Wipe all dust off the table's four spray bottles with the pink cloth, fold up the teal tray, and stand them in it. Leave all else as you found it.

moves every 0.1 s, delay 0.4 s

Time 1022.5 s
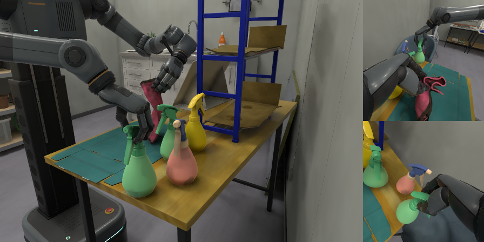C519 R470559397501600507599500484016t519531624i525565625m506562624r487557621e356499409 L473547480436576488482501598002t513471623i523454623m506453624r488455620e452518585

Ri500502500r500505500
Rt499500500
hold
hold
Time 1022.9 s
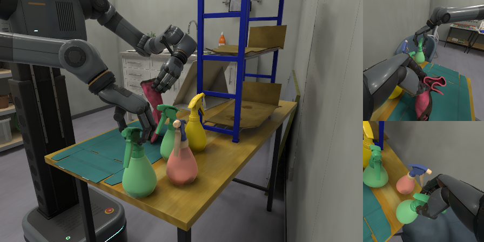C519 R470559397501600507599500484038t518520623i526574625m506574624r485571621e356499409 L473547480436576488482501598002t513471623i523454623m506453624r488455620e452518585

R500499500
R500497500
R499493500
R499484500
R500476500
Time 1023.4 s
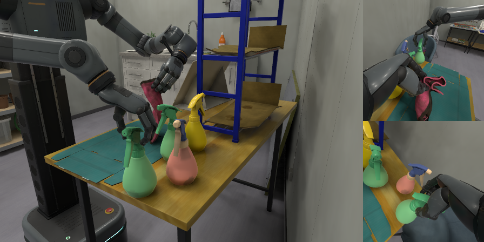C519 R470559397501600507599500484039t517519623i526575625m506575625r485575621e356499409 L473547480436576488482501598002t513471623i523454623m506453624r488455620e452518585

R500471500500500501500
R500472500
R500483501
R500495500
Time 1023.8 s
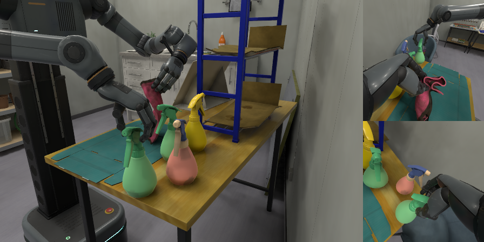C519 R469556397502600507599500484039t517519623i526575625m506575625r485575621e355498408 L473547480436576488482501598002t513471623i523454623m506453624r488455620e452518585

hold
hold
R500490500t500497500i500503500m500503500r500503500 L503498508500501499500
R499481504499501499500t500491500i501508500m500509500r499509500 L506495517500503498500
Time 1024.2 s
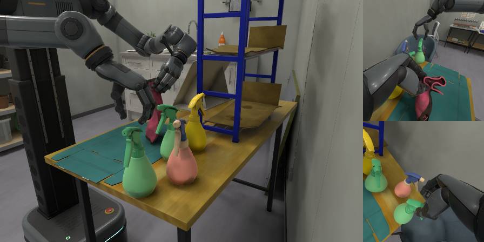C519 R469545397501600507599500484039t517519623i526575625m506575625r485575621e355494406 L473547481436576488482501598002t513471623i523454623m506453624r488455620e452518585

R497478520493504497500t500488500i501512500m500512500r499512500 L507493525500504498500
R495481538487507496500 L506492530500505497500
R496486550484509494500 L502492533500506497500
R499491555484511494500 L497492534500507497500
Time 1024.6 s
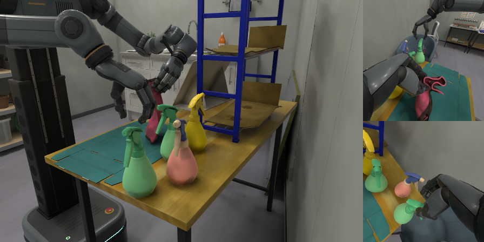C519 R469542397501600507599500484042t517518623i526576625m506576625r485576621e354492406 L474547483437577488483501599002t513471623i523454623m506453624r488455620e452517587

R509496553488510495500t500499500e522515512 L491494531499507498500t505479494i499510496m500506497
R520499547494509498500e535511516 L488495528499505499500t505476492i499512494m500507496r500501500
R530503542500508500500e544509522 L491495527499503500500t506472490i499514493m500508496r500501499
R536505538505507502500e546506526 L498494527500501501500t506469488i499516492m500509495r500502499
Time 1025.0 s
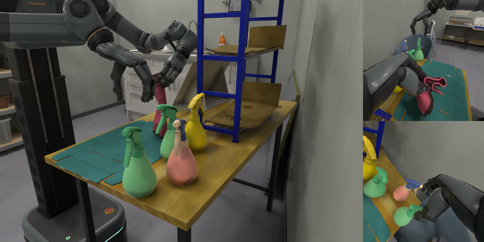C519 R468536409507599491597491476063t517507623i527587625m506587625r484587621e351494406 L475544494439579492489502599002t514472623i523454623m506453624r488455620e451514593

R539505538507506502500e547502530 L510493528500498502500t507466486i499518491m500510495
R539506537506506502500e544499533 L521492529500496503500t507465485i499519490m500510494
R539506536506506502500 L527492530501495503500t507467487i499517492m500509495
R540506536507506502500 L529492529501494503500t506474491i499512494m500507496r500499500
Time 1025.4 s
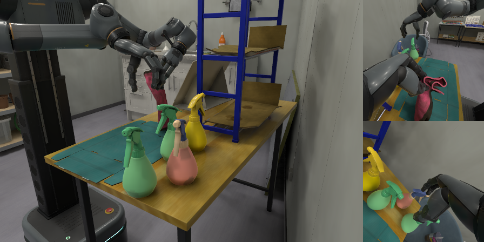C519 R477535432508598481591485462064t517506623i527587625m506587625r484587621e370500416 L471541508441581495497504600001t514471623i523454623m506453624r488456619e445511605

R539505536507506502500 L528492527501494503500t505482494i499508496m500505497r500498501
R538505535507506501500 L526492525501495502500t505483495i499507497
R531504528506505501500 L521493520501496502500m500505497
R522503520504503500500e520484531 L515495515501497502500
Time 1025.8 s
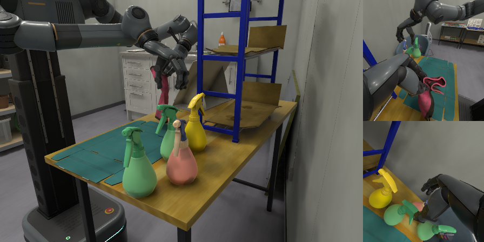C519 R494538448503599490587493452064t517506623i527587625m506587625r484587621e388499432 L480538521439579491490503599001t514471623i523455623m506453624r488457619e443507609

R511502510e511488514 L508497508
R503500502501501499500e503496504
hold
hold
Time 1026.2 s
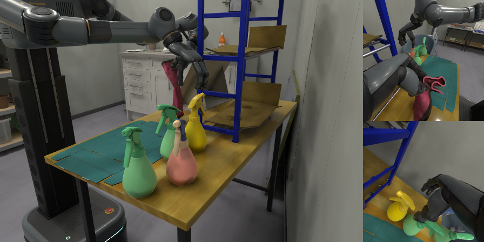C519 R508540461499600499584500445064t517506623i527587625m506587625r484587621e399495448 L490535530437577488483502599002t514472623i523454623m506453624r488455620e444505609

L500500500
hold
hold
R501507500500501500500t500504500i500498500m500497500r500497500e502498502
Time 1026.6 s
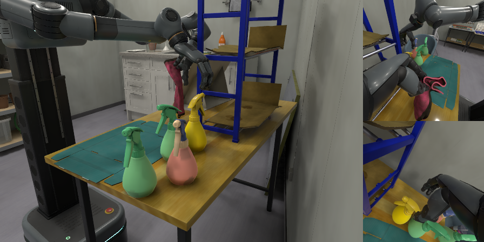C519 R510540464500600501583501444064t517506623i527587625m506587625r484587621e402492452 L492534532436576488482501598002t513472623i523454623m506453624r488455620e445505609

R501515501t500506500i500496500m500495500r500495500e504498505
R502521501499501500500m500495500e503498507
R502524502t500505500i500496500m500495500r500495500e503499509
R501524501500501500500t500504500i500496500m500495500r500495500e502500510
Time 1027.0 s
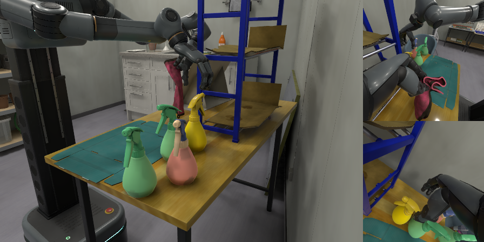C519 R511541464500600501583501444064t517506623i527587625m506587625r484587621e402492452 L492534532436576488482501598002t513472623i523454623m506453624r488455620e445505609

R500523501501502500500t500504500i500496500m500494500r500495500e502500510
R500519501t500504500i500495500m500494500r500495500e502500509
R500515500t500504500i500495500m500494500r500495500e502500507
R500511500t500504500i500495500m500494500r500495500e501500505
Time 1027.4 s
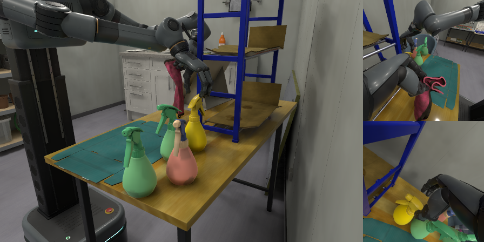C519 R511549464500600500582500443054t517512623i527583625m506581625r484582621e403491455 L492534532436576488482501598002t513472623i523454623m506453624r488455620e445505609

R500508500t500504500i499494500m500494500r500495500e501500505
Rt500504500i499494500m500494500r500495500
Rt500504500i499494500m500494500r500495500
R499500500t500504500i499494500m500494500r500495500
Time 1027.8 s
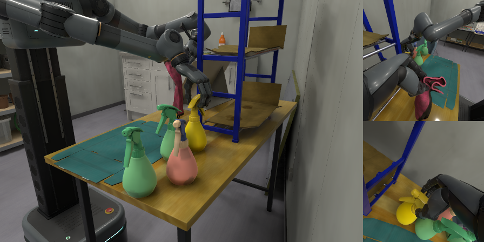C519 R512557465500600501581501441043t517517623i526578625m506574625r485576621e404491459 L492534532436576488482501598002t513472623i523454623m506453624r488455620e445505609

Rt500504500i499494500m500494500r500495500
Rt500504500i499494500m500494500r500495500
Rt500504500i499494500m500494500r500495500
Rt500505500i499493499m500496499r500495500 L500500500
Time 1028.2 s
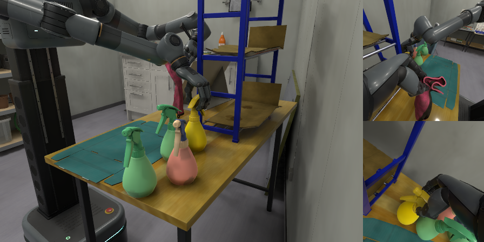C519 R512559464500600501581501441029t517522624i526569625m506566625r485569621e404491460 L492534532436576488482501598002t513472623i523454623m506453624r488455620e445505609

Rt500505500i499493499m500500499r500495500
Rt500500499i499494500r500495500
Rt500502500i500499500m500498500r501494500
Rt501515496i499493497m500494498r500494500
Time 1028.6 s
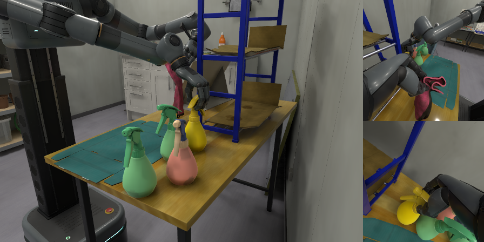C519 R512560464500600501581501441018t517526624i525562625m506559625r486562621e404491459 L492534532436576488482501598002t513472623i523454623m506453624r488455620e445505609

Rt503529490i499487494m500491496r500496500
Rt505536484i499482491m500489495r500494498
Rr500494497
Rt505535485i498480491m500488495
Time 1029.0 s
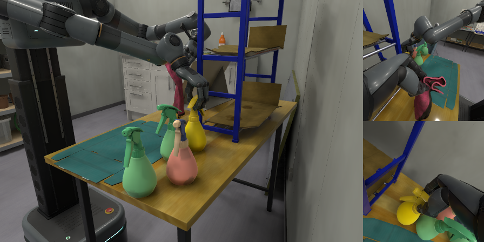C519 R512559464500600501581501441015t517527624i524558625m506559625r487556621e404491459 L492534532436576488482501598002t513472623i523454623m506453624r488455620e445505609

Rt504534485
Rr500496498
hold
hold
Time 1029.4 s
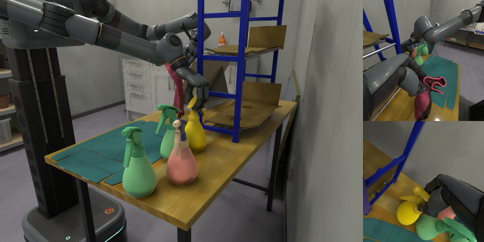C519 R512560464500600501581501441011t517531623i524558624m506558624r487553621e404492459 L492534532436576488482501598002t513472623i523454623m506453624r488455620e445505609

hold
hold
hold
hold
